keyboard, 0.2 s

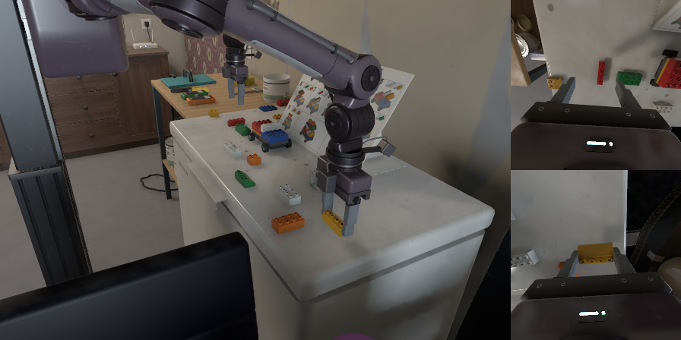R 163 424 604, 1 100 0, 38 0 -92, 62. L -67 379 1287, 0 100 0, 43 0 -90, 76. Base. Camera 475, 0 46 89, 100 0 0

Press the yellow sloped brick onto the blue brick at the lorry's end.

R> a9 r31 w43 e8 x11
